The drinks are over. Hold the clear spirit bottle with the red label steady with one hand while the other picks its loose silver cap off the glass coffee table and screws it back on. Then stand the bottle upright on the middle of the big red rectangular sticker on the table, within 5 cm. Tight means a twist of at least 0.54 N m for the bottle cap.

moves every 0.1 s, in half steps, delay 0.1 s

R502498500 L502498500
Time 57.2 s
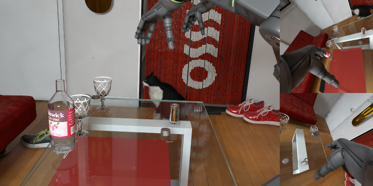C518 R555539572500600500436500577081t513490603i518589604m503590605r489590602l476588586e647498557 L515535467500600500564500423081t513510603i518411604m503410605r489410602l476412586e570513391

Lt500501500i500498500
Lt500507497i500492496m500495498r500498499
Lt500514493i500488493m500490494r500492496l500496497
Lt499517489i500483489m500483488r500486492l499491493
Lt499514489i500485489m500487491r500485490l498485487
Li500489491m500491493r500491493
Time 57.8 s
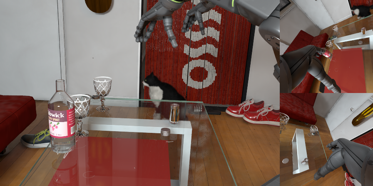C518 R555538572500600500436500577081t513490603i518589604m503590605r489590602l476588586e647498557 L515535467500600500564500423081t512526595i518399598m503397597r489399596l476407582e570513391

Lt501503496i500493493m500495496r500494495l499492492
Lt501501498i500499497r500495496l500496496
Li500497495l499497496
Lm500499499r500498498l499498497
hold
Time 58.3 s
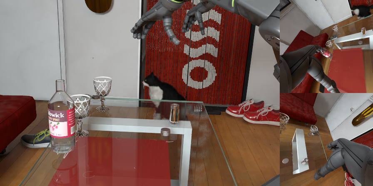C518 R555538572500600500436500577081t513490603i518589604m503590605r489590602l476588586e647498557 L515535467500600500564500423081t513531589i517392592m503390591r489389588l475396571e570513391

hold
Ri501500500r500491501l500498501
Rm501500500r500464495l502480506
Ri502500500m502500500r502447472l505455497
Rr502458456l506449473
Rr502482464l503470461
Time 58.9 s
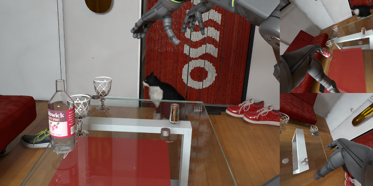C518 R555538572500600500436500577081t513490603i519589604m504590605r490551595l479564591e647498557 L515535467500600500564500423081t513531589i517390589m503389591r489389588l475396572e570513391

Rl502491469
Rl500500489
Rr500501496l500500496
Rl500500498 L500498502502500500500
Rr500500498 L493502515510502499500
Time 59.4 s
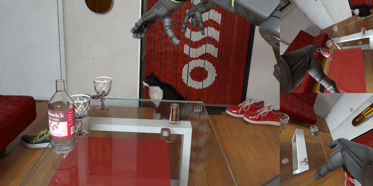C518 R555538572500600500436500577081t513489603i520589604m505590605r492533558l482532552e647498557 L515535467500600500564500423081t513531589i517390589m503389591r489389588l475396572e570513391

L478506538526502496500e474520504
L460510563545502491500e457534509
L438512588567500485500e439550516
L415514606585494480500e423572521
L393518615601484477500e414592530
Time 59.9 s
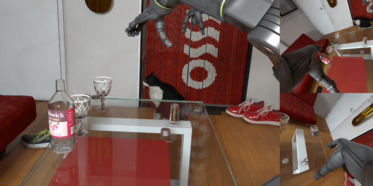C518 R555538572500600500436500577081t513489603i520589604m505590605r492533556l482532550e647498557 L509536476505598520563513424081t513531589i517390589m503389591r489389588l474396572e564518392

L369528615610472473500e408610540
L349546604616458466500e411626550
L333572583614444462500e416638560
L326608560605430457500
L332646537593418454500
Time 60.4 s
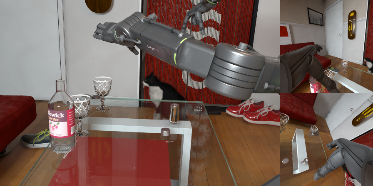C518 R555539572500600500436500577081t513489603i520589604m505590605r492533556l482532550e647498557 L483542500510557581581543459081t513531589i517390589m503389591r489389588l474396572e546539400

L353682516579412453500
L382708498561410454500
L417720486545414457500
L451710481530422462500
L477684480518434469500
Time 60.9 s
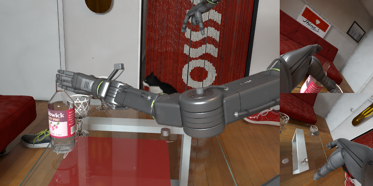C518 R555538572500600500436500577081t513489603i520589604m505590605r492533556l482532550e647498557 L453574504468511594594519529081t513531589i517390589m503389591r489389588l474396572e538566415

L495644482510450475500
L503598488505466484500
L506554494
hold
L502506498500496498500
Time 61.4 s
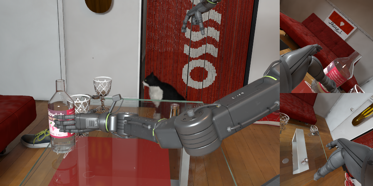C518 R555538572500600500436500577081t513489603i520589604m505590605r492533556l482532550e647498557 L449602500441510580581501559081t513531589i517390589m503389591r489389588l474396572e539580424

hold
hold
L502496500
R502500498498500502500
R495510488490502505500
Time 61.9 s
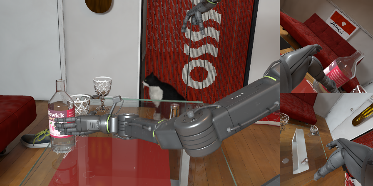C518 R555538572500600500436500577081t513489603i520589604m505590605r492533556l482532550e647498557 L449603500440511579579500561081t513531589i517390589m503389591r489389588l474396572e539581424

R482524471475506512500
R464544446451514519500e479526513
R446560419424524527500e471538518
R429568393394538531500e463552523
R417564371366554533500e458568529
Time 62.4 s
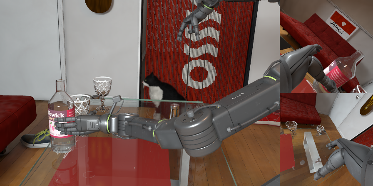C518 R549546562488595472442517580081t513489603i520589604m505590605r492533556l482532550e645501559 L449603500440511579579500561081t513531589i517390589m503389591r489389588l474396572e539580424

R407552364340574529500e454584531
R399534370315592516500e454600533
R395518397294608500500e454614531
R394514437274622481500e454624529
R397530487259630458500e460638525
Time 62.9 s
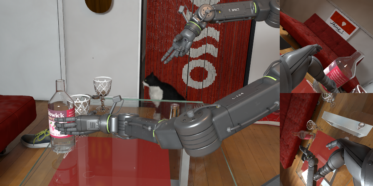C518 R527552535442516420474589537081t513489603i520589604m505590605r492533556l482532550e636517564 L449603500440511579579500561081t513531589i517390589m503389591r489389588l474396572e539580424

R406564530245634437500e465644516
R424612561238632421500e472646508
R449664572237630407500e478646499
R478708568245626401500e485638489
R509728551263624402500
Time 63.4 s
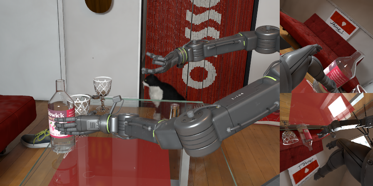C518 R509569545402498520480531407081t513489603i520589604m505590605r492533556l482532550e629544567 L449603500440511579579500561081t513531589i517390589m503389591r489389588l474396572e539581424

R534718536293622404500
R558690528331618407500e491550483
R570650525368610413500e489514485
R578610523400600420500e489490489
R577578519427588431500e489480491
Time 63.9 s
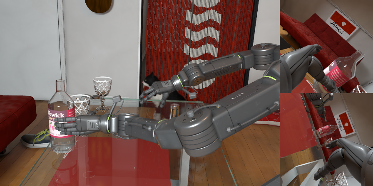C518 R518611553460589523411469467081t513489603i520589604m505590605r492533556l482532550e627560565 L449603500440511579579500561081t513531589i517390589m503389591r489389588l474396572e539580424

R569552515448572443500e491478493
R555534510465556456500e491480491
R538520505478536471500
hold
R512502499495508492500
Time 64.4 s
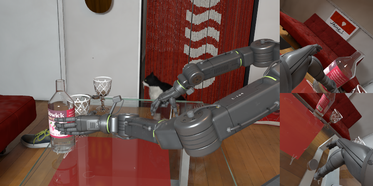C518 R530622555498600501401498515081t513489603i520589604m505590605r492533556l482532550e626557564 L449603500440511579579500561081t513531589i517390589m503389591r489389588l474396572e539580424

hold
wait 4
R502496500
hold
hold
hold
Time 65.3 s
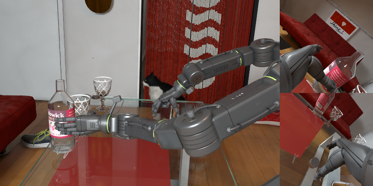C518 R531622555500600500401500517081t513489603i520589604m505590605r492533556l482532550e626556563 L449603500440511579579500561081t513531589i517390589m503389591r489389588l474396572e539580424

L487502515t500498503i500503503m500503503r500503503l501502503
L472508532t500495505i500505505m500505505r500506504
L459512547m500505504r500505504
L453514553i500502501m500502501
L452512557t500496502i500504502m500502500r500501501
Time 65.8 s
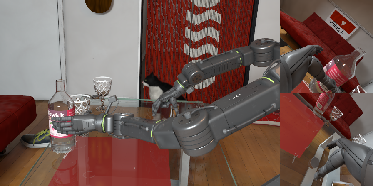C518 R531622555500600500401500517081t513489603i520589604m505590605r492533556l482532550e626556563 L444604505440511579580500561081t513527593i517394594m503394595r489394592l475399574e538583430

L454512559500498502500t500501499i500501501m500501501
L458508557t500500499i500502501m500501501
L463506553t500493505i500506503m500503502
L471504544t500500501i500501500m500501500
L478502536t500496502i500502501m500502500
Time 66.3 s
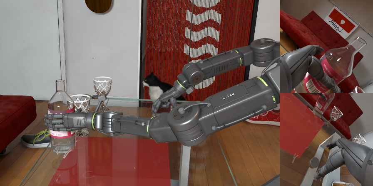C518 R531622555500600500401500517081t513489603i520589604m505590605r492533556l482532550e626556563 L435607516440510579579500561081t513523596i517400596m503397596r489395592l475399574e537587450

L488502523t500504497i500496498m500498499
Lm500498500
hold
hold
Lt499500500
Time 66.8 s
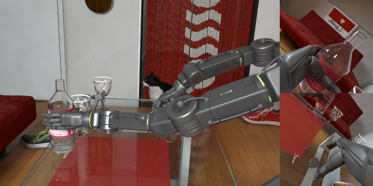C518 R531622555500600500401500517081t513489603i520589604m505590605r492533556l482532550e626556563 L432608520439510579579500561081t513527593i517396595m503395596r489395592l475399574e538585461

L502496500500500500500
Lt499499501
hold
R502508500t500505501i500492501m500494500 Lt500501500i500505504m500506504r500505504l501504504
R502528502t500511501i500486501m500489500e500534494 Lt500501499
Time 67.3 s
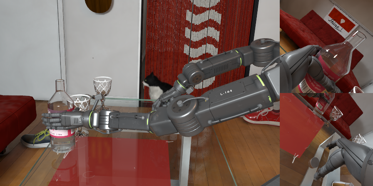C518 R531622555500600500401500517081t513490603i520588604m505589605r492533556l482532550e626556563 L432608520439510579579500561081t512526594i517396595m503395596r489395593l475399575e538585461

R502550502500500502500t500511501i500487500m500488500e499552490 Li500506504m500506504r500505504l501504504
R502564502t500511500i500496500m500489500e501566486 Li500507504m500505503r500506504l500504504
R502566500t500505500i500497500m500495500e503568482 Li500506504m500505503r500506504l500505504
R502564500t500502500i500499500m500499500e503564478 Li500505503m500505503r500507503l500505504
R502554500t500507500i500494500m500497500r500500499l500501499e498558476 Li500507503m500505503r500507503l500504503
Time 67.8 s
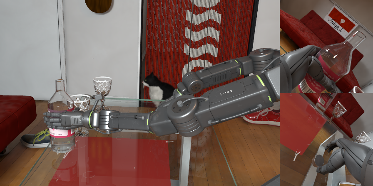C518 R531632555500600500401500517058t513504605i520574605m505574605r492533556l482532550e626565562 L432608520439510579579500561081t513528593i517406602m503405602r489404600l476407582e538585461

R502546502t500502500i500499500m500498500l500501500e501546478 Li500507503m500505502r500506502l500504503
R504532502t500507500i500497500m500496500e501534484 Li501500500m500505501l500506504
R504518500t500498500i500501500m501500500 Lm500505501r500504501
Ri500501500m500501500 Li500501500r500506500l500504502
Rr500500501 Lm500506500l500503502
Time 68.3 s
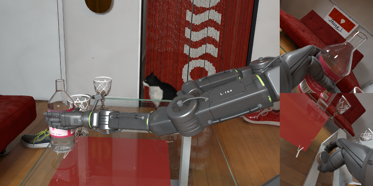C518 R531640556500600500401500517051t513508605i520571605m506572605r492533555l482533550e626574558 L432608520439510579579500561081t513528592i518407603m503413605r490413602l476414587e538585461

Lr500505500l500501500
Lm500505500r500500501l500499500
Rt500503500i500497500m500497500 Lt500493504i500508503m500502500r500502500l500502501
Rt500505500i500495500m500495500 Lt500481510i499516505m500506501r500503500
Ri500495500m500495500 Lt502468513i499523505m500511500r500505501
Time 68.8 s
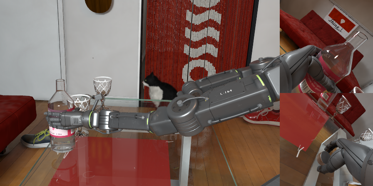C518 R531640555500600500401500517051t513507605i520571605m505571605r492533556l482533550e626574558 L432608520439510579579500561081t513527593i518409604m503416605r490416602l476417588e538585462

Rt500504500i500495500m500495500 Lt502467512i499523504m500512500r500507501
Rt500504500i500495500m500495500 Li499523504m500513500r500508501l500497498
Rt500504500i500495500m500495500 Lt501475507m500514500l500498499
Rt500504500i500495500m500495500 Lm500515500r500509501l500496498
R502498500t500504500i500495500m500495500
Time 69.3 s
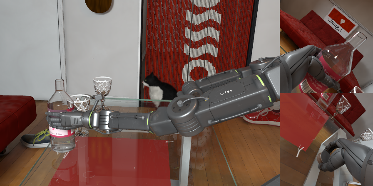C518 R531640555500600500401500517037t513514605i520563605m505563605r492533556l482533550e626574558 L432608520439510579579501561081t514516601i518413605m503416605r490417602l476415587e538585462

Rt500499500i500495500m500495500 Lt499477505i499522504
Rt500505499i500498499m500498499r500500499
Rt501513498i499497499m500497498r500500498l501500498 Lt499478505l500502501
Rt501519497i499495499m500495498r500500497 Lt499479504i499524504
Rt501516497i499494499l501500498 Lt499480504i499525504l500501500
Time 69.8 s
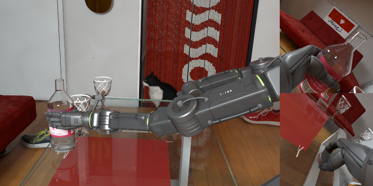C518 R531640556500600500401500517033t513515604i520561605m505561605r492533554l482533549e626574558 L432608520439510579579501561081t513516601i518411604m503416606r489417602l476414587e538585462

Rt501515497i499491498m500492498r500500498l500500498 Li499524504l500498499
Rm500491498r500500498
Rr500500498l500500498 Lt498482504r501509501l500498499
Ll500501500
Rr500500498l501501498
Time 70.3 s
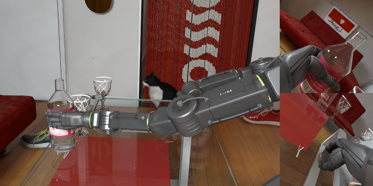C518 R531640556500600500401500517032t513516605i520560605m505561605r492533551l482533546e626574558 L432608520439510579579501561081t513516601i518412605m503416606r490417602l476412586e538585461

Lr500510501l500503501
R502490500500498500500r500501498l500500498 L504482500500504498500m500516500l500503502
R502474500500494500500e504502506 L504460500500508498500l500503502
R502450500500488500500 L522442499500516498500
R506428500500484502500 L556436496502524500500e487488391
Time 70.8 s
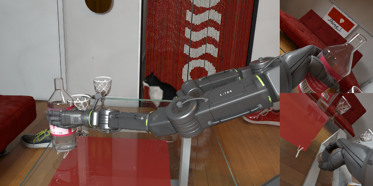C518 R531638556500600500401500515032t513516605i520560605m505561605r492534549l482534544e626574559 L432606520441510580581500559081t512516601i517413605m502417606r488417603l477418589e537585460

R508412497500478502500r500501499l500501499 L592448498500528500500e493486368
R512402497500476500500 L618470498500530500500e501486370
R516398497500474500500 L628486499500530500500i500523503m502516499r502510501l499501500e508486385
R518394497500474500500 L632494501500532500500e513484399
R520394495500474500500r499501499 L632496501500530500500e512480415
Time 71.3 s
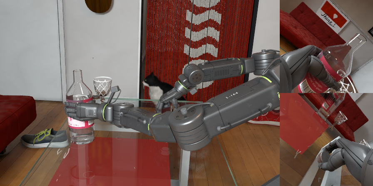C518 R533621555500600501400500500032t513516605i520560605m505561605r492535548l482535543e629567566 L452599520456511589590500544081t512517601i517415605m502417606r489418603l477419589e536582436

R522394495498474500500 L632498501500530500500e513478425
R524394492498472500500 L630498501502530502500e514476433
R524394492498472500500 L631498503502530502500
R522394495500472500500e507446514 L631496505502530500500
R522394495500474498500 L631496509500530500500i500519503m501515500
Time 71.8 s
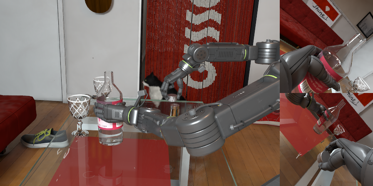C518 R537600554499600500402499481032t513516605i520560605m505561605r491536547l482535543e633558571 L478600521475511596597500525081t513517601i517415605m503418606r489418603l477419589e539578420

R522394495500474498500 L629494515500530500500
R522394495498474500500 L628494523502532502500
R522394495500472500500 L626494530502530500500
R522394495500472500500 L625494538502530500500
R526396494500472500500 L625494544500530500500
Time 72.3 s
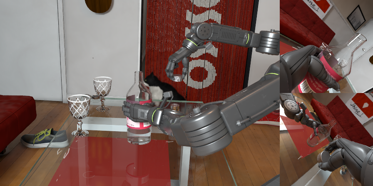C518 R540579553500600500407500463032t513516605i520560605m505561605r491536547l482535543e634548573 L504600525495510599600500506081t513517601i517414605m502418606r489418603l477419589e541574414

R528396494500472500500e504442494 L622492550500530500500
R534410494500470500500e510440497 L620490554500530502500
R538428495500468500500e510444499 L618490556502530502500
R538454497500466500500e514462503 L618490558502530500500
R534474498498464500500e508474501 L618490558502530500500
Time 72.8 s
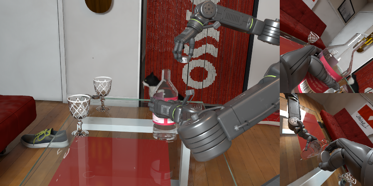C518 R546561552499600500417500445032t513516605i520560605m505561605r491536547l482535543e636537573 L529599535514510598599500486081t513517601i517414605m502418606r489418603l477419589e542579417

R530488498498464498500e504482498 L616490558500530500500
R528494498500464500500e502484498 L616492558500528500500
R528500498500464500500e500488498 L612494555500528500500
R528502500500464500500e502488498 L604500551500528500500
R528506500500464500500e500490498 L583516541500522500500
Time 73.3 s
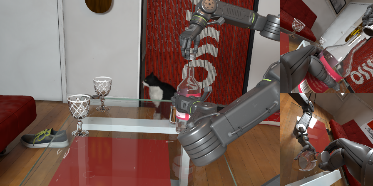C518 R552559552499600500433500426032t513516605i520560605m505561605r491536547l482535543e637533573 L552599547533510594594500467081t512517601i517414605m502418606r489418603l476419589e542588426

R530508500500464500500e500488498 L558532528500514500500
R532510498500464500500e502492500 L533544516
R532512500500464500500e502494500 L516542507
R534514500500464498500e502490498 L506530502
R534516500500464498500e504476494
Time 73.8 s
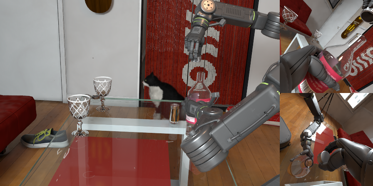C518 R557561552499600500454499411032t513516605i520560605m505561605r491536547l482535543e638531574 L562606552541510591591500459081t512517601i517414605m502418606r489418603l476419589e545595432

R528512498500470500500e503472492
R518506499t500516497i500493499e499476492
Re500492496 L502500500
Lt498480504m502515499l499502501
R504498500
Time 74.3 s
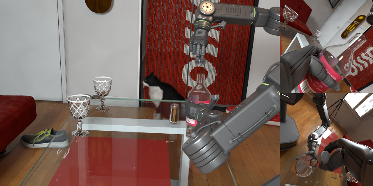C518 R561563552499600500469500405032t512516605i521560605m505561606r491536547l482535543e639526573 L562607552540510591591500459081t513517601i518414605m503418606r489418603l477419589e546597432

hold
hold
L502500498502500498500
L500500496504500498500
L498500494506500496500
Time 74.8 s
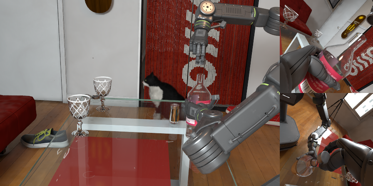C518 R561563552500600500469500405032t512516605i521560605m505561606r491536547l482535543e640526573 L562608552540510591591500459081t514516601i518414605m504417606r490418603l477419589e546597432

Rt502516497m499491497 L498500494
L498500496t497480504r500509501l500502501
L500500498502500498500
hold
hold
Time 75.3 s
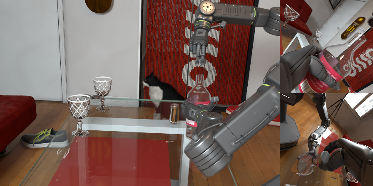C518 R561563552500600500469500405032t513516605i521560605m505561605r491536547l482535543e640526573 L561608551541507591591500459081t514516601i518414605m504417606r489418603l477419589e547598430

hold
R504510498
R508520495
R508530495
R506534498
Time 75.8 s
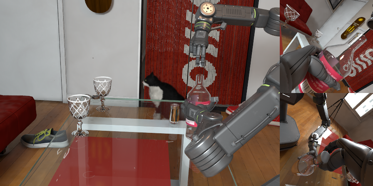C518 R562565552500600500469500405032t513516605i521560605m505561605r491536547l482535543e640527573 L561608551541506591591500459081t514516601i518414605m504417606r489418603l477419589e548598430

R502534500
R502530500
R502526500
R502522500
R502518500e498504500
